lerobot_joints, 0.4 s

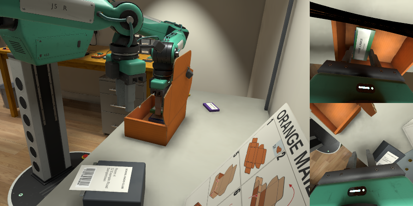R joints 102 34 -106 92 100 -81 -18, 627 -163 972, -2 0 -100, 96 -27 -2, 30. L joints 72 30 -84 99 75 -90 82, 568 93 852, -1 0 -100, 24 -97 0, 49. Torso joints 615. Base. Camera 1009 -572 1213, -53 75 -39, 81 59 3
{"right_j1.pos": 101.9, "right_j2.pos": 33.9, "right_j3.pos": -105.8, "right_j4.pos": 92.5, "right_j5.pos": 100.3, "right_j6.pos": -80.9, "right_j7.pos": -17.8, "right_grip.pos": 28, "left_j1.pos": 72.3, "left_j2.pos": 29.7, "left_j3.pos": -83.7, "left_j4.pos": 99.0, "left_j5.pos": 74.8, "left_j6.pos": -89.7, "left_j7.pos": 82.3, "left_grip.pos": 44, "t1.pos": 615.2, "forward.pos": 0.0, "left.pos": 0.0, "turn_left.pos": 0.0}

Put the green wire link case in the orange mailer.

{"right_j1.pos": 101.9, "right_j2.pos": 33.9, "right_j3.pos": -105.8, "right_j4.pos": 92.3, "right_j5.pos": 100.3, "right_j6.pos": -80.9, "right_j7.pos": -17.8, "right_grip.pos": 28, "left_j1.pos": 71.1, "left_j2.pos": 29.8, "left_j3.pos": -85.3, "left_j4.pos": 98.1, "left_j5.pos": 73.2, "left_j6.pos": -87.1, "left_j7.pos": 81.8, "left_grip.pos": 42, "t1.pos": 614.9, "forward.pos": 0.0, "left.pos": 0.0, "turn_left.pos": 0.0}
